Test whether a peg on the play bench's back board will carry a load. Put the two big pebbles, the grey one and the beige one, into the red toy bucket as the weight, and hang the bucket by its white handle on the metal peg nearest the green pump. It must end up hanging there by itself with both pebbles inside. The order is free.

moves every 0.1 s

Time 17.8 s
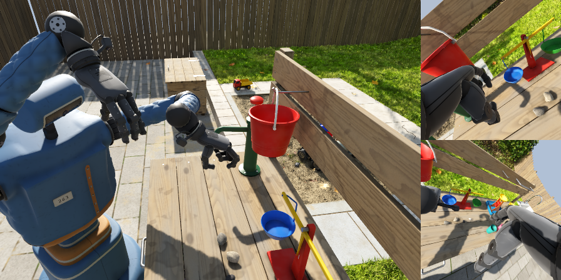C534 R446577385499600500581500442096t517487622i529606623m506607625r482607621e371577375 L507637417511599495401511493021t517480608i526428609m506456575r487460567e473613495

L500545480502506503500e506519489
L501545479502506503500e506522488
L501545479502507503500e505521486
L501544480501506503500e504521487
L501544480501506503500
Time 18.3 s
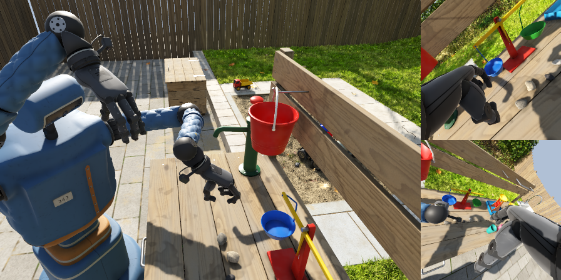C534 R446577385499600500581500442096t517487622i529606624m506607625r482607621e371578375 L508663406504600497400504505021t517480608i526428609m506456575r487460567e475623488

L501543480502506503500
L500540482502505503500
L500531486501504502500
L500521490501503501500
L499510495
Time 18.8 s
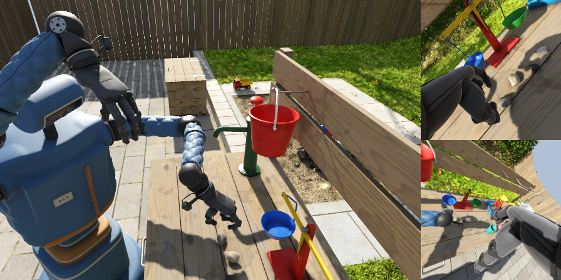C534 R446577385499600500581500442096t517487622i529606623m506607625r482607621e371578375 L508681398500600501401500513021t517479608i526428609m506456575r487460567e476633481

hold
hold
hold
hold
hold
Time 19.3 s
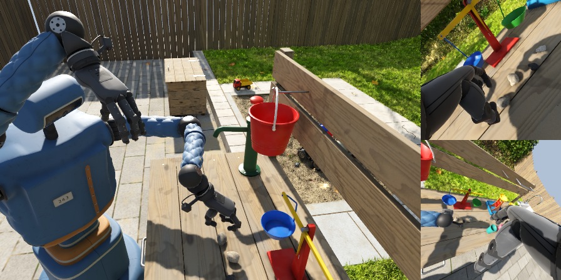C534 R446577385499600500581501442096t517487622i529606623m506607625r482607621e371578375 L508681398500600500401500513021t517480608i526428609m506456575r487460567e476633481

hold
hold
L499500501i500499500
L500509501t500506500i501494500
L500519502
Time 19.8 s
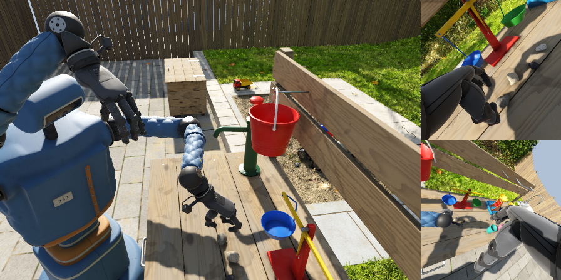C534 R446577385499600500581500442096t517487622i529606623m506607625r482607621e371578375 L509684398500600500401500513026t517482608i527425609m506456575r487460567e476634481

L501523503499501500500
L501523503
L499521502500500500500
L499518501
L499515500
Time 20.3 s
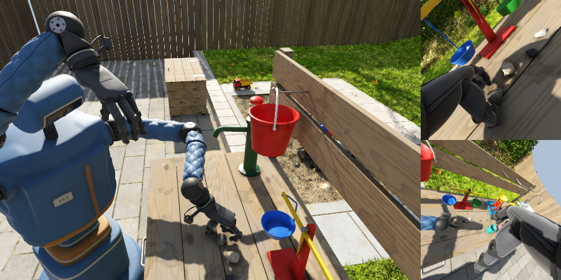C534 R446577385499600500581501442096t517487622i529606623m506607625r482607621e371578375 L509697399500600500401500513030t517485608i527422609m506456575r487460567e477641482

L499512500
L498507500
hold
hold
Li500499501
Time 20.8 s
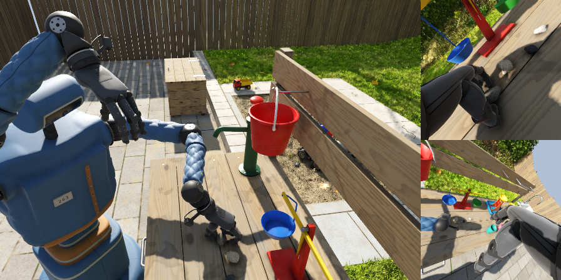C534 R446577385499600500581500442096t517487622i529606623m506607625r482607621e371578375 L509699399500600499401500513029t517485608i527422608m506456575r487460567e477643482

Lm500500501
Lt500496500i499503501
Lt500495500i499505500
hold
Lt500496500i499505500
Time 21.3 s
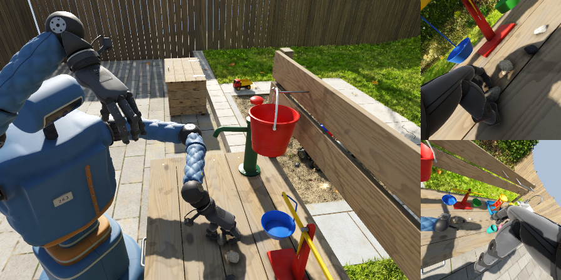C534 R446577385499600500581501442096t517487622i529606623m506607625r482607621e371578375 L509699399500600499401500513024t517481608i526427609m506456575r487460567e477643482

Li499505500
Lt500502500
Li499504500
Li500504500
Li500504500
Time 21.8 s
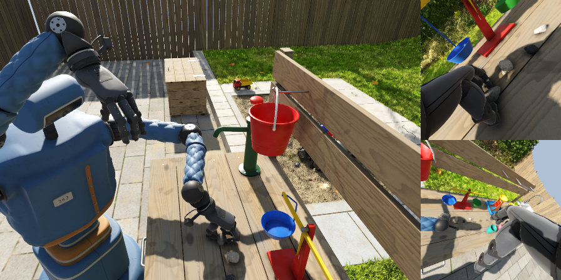C534 R446577385499600500581501442096t517487622i529606623m506607625r482607621e371578375 L509699399500600499401500513021t517482607i526433608m506456575r487460567e477643482

Li500504501
Li500500501
Lt500498500i500501499m500500499r500500499
Lt501495499i500503498m500500497r500500497
Lt501494499i500505498
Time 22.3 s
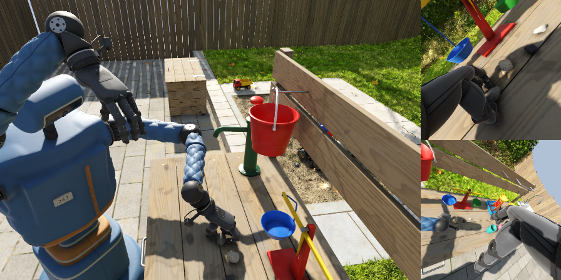C534 R446577385499600500581500442096t517487622i529606623m506607625r482607621e371578375 L509699399500600500401500513018t517480607i526435608m506456573r487460565e477643482

Lm500500497r500500497
Lt500495499i499506498m500500497r500500497
Lm500500497r500500497
Lt500497499m500500497r500500497
Lm500500497r500500497
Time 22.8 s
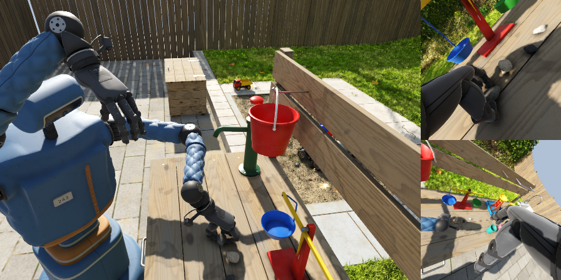C534 R446577385499600500581500442096t517487622i529606623m506607625r482607621e371578375 L509699399500600500401500513016t517477607i526434608m506456569r487460560e477643482

hold
Lm500500497r500499498
L500496501
L500486501m500500497r500499498
L499474501500501499500t500499499i499506498m500500497r500499499e500486499
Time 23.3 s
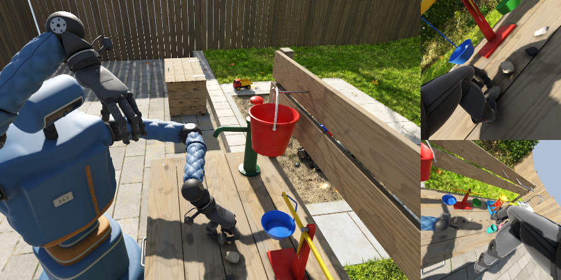C534 R447577385499600500581501442096t517487622i529606623m506607625r482607621e371578375 L509696399500600500401500513016t517477607i526434609m506456565r487459557e477642482

R497498500500500499500 L497466502502503498500t500501500i499504499r500499499
L496460504504505497500m500500501r500499501
R498500500 L496453506505508496500
L496448507506510495500t501499499i500504498m500500502
L495446508507511495500t501498499i500504498e497473505
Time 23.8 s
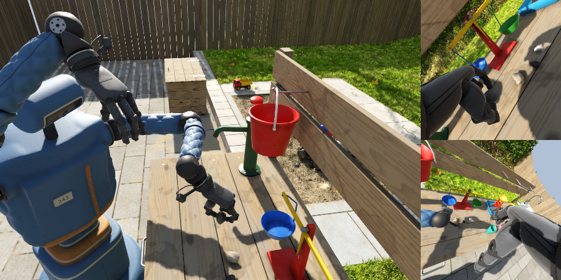C534 R446577385500600500581500442096t517487622i529606624m506607625r482607621e370578374 L508672403508599508404505527017t517479608i526435609m506456565r487458558e476631485

L495446508507511494500t501497499i500505498m500500499r500500499e496473505
L495447508507511494500e495474504
L495447507507511494500t501496499i500506498e494475502
L495447507507511494500i499507497e493475502
L495447508507512495500m500499499
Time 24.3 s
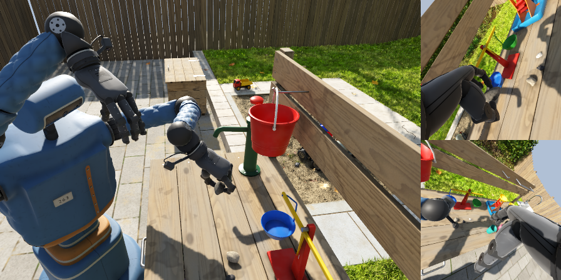C534 R446577385500600500581500442096t517487622i529606623m506607625r482607621e370578375 L507643407521596518413511548016t517477608i526434610m506456564r486458557e473615488

L495446508507512494500i499507497
L495447508507511494500
L494448508507511494500
L495447508507511494500e489478501
L495447508507511494500e488478500
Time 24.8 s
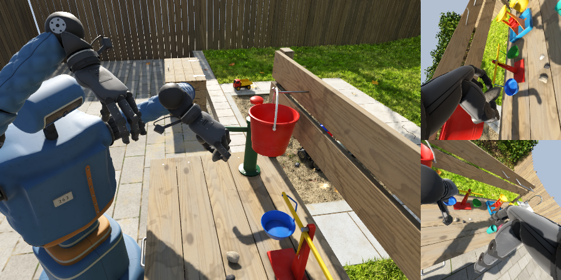C534 R446577385500600500581500442096t517487622i529606624m506607625r482607621e370578375 L505614412536590524427512567016t517477608i526434610m506455563r486458557e468603490

L495447509507512494500e488479498
L495448509507512494500e488481497
L497447510507512493500e487481497
L499448512508513493500e486481497
L501450515508513493500
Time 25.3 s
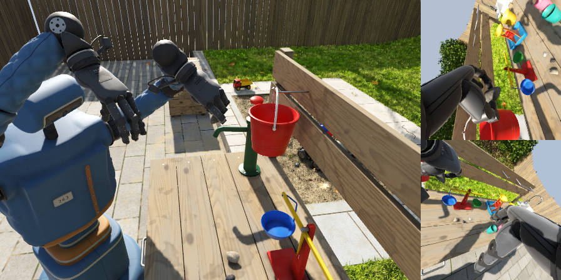C534 R446577385500600500581500442096t517487622i529606623m506607625r482607621e370578374 L505586418552581525447508584016t517477608i526434610m506455563r486458557e461592490

L504454517508514492500
L509461520509514492500
L516471525509514492500
L523486528508513493500
L529505530507512494500
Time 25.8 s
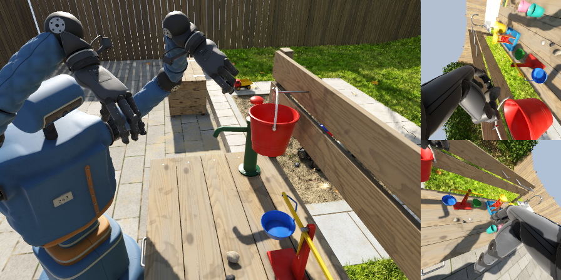C534 R446577385500600500581500442096t517487622i529606623m506607625r482607621e370578375 L515571431569570521471500596016t517477608i526434610m506455563r486458557e458588494

L533520530506510494500e517522529
L533528528505508495500t500500499i500506497r500499499e516525530
L531530526504507496500t500501499i500504497e514526527
L531531525504506497500t500502499m500501502r500500501e512526523
L529529522504505497500m500501503r500501502
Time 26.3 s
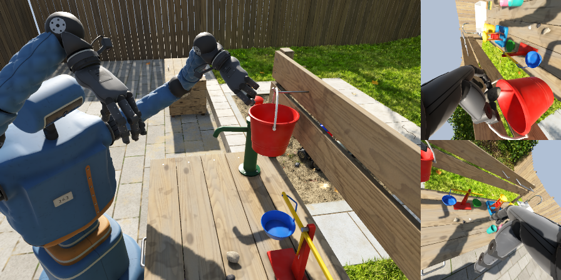C534 R446577385500600500581500442096t517487622i529606623m506607625r482607621e370578374 L534587446576562517484493598018t517479608i526435608m506455564r486457557e466601510

L526525515502504498500i500503499r500501503
L523522508501502499500r500501502
L522521503
L523520502
L523520501
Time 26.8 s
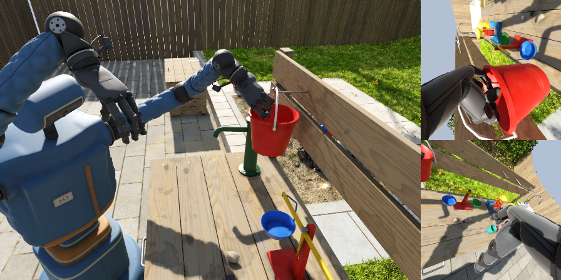C534 R446577385500600500581500442096t517487622i529606623m506607625r482607621e370578374 L548600449578561516487492599018t517479607i526435609m506456566r487458559e469610513

L522520500
L521520500500500500500
L516517500499499502500
L507513499497496506500
L499509498496493509500
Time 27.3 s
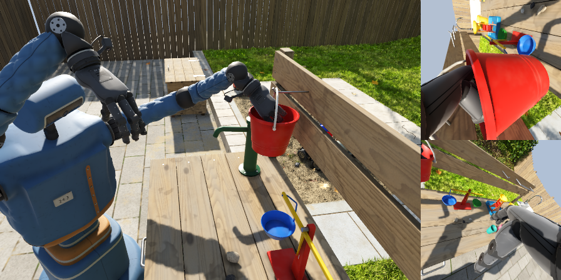C534 R446577385500600500581500442096t517487622i529606623m506607625r482607621e370578374 L557611449573566517483494598018t517479607i526435609m506456566r487458559e472614510

L494508497496492510500
L493508497495492511500e500496490
L494508498495491511500
L494506499495491511500
L494507498495492512500
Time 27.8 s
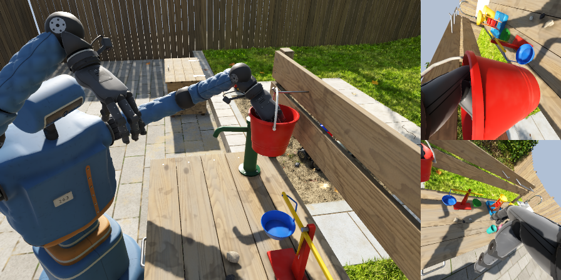C534 R446577385500600500581500442096t517487622i529606623m506607625r482607621e370578374 L554616448554582520468497595018t517479607i526435609m506456566r487458559e472612505

L494508498495492512500
L493508498495492511500
L494508499495491511500
L494508499495491511500
L494508498495492511500
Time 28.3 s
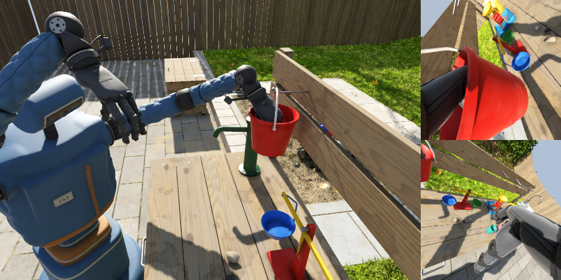C534 R446577385500600500581500442096t517487622i529606623m506607625r482607621e370578374 L551622447531593519454498589018t517479607i526435609m506456566r487458559e472612501

L494507498495492511500
L494508498495491511500
L493509499495491511500
L494508500495493511500
L495505499496494508500
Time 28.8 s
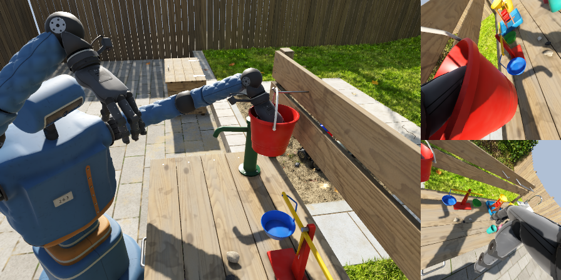C534 R446577385500600500581500442096t517487622i529606623m506607625r482607621e370578374 L548628447509599512442495581018t517479607i526435609m506456566r487458559e473613496

L495503499498496505500
hold
L497499500
L498499500500500500500
L498499500
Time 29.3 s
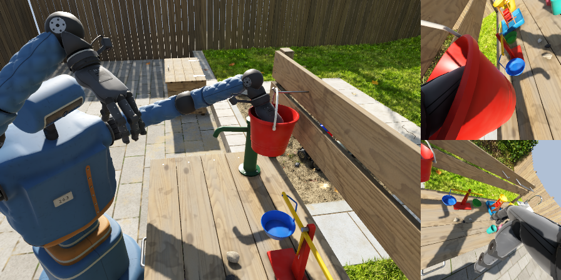C534 R446577385500600500581500442096t517487622i529606623m506607625r482607621e370578374 L548629446505599511440494580018t517479607i526435609m506456566r487458559e473613496

hold
L497498500
hold
L497498501
hold
L497498500
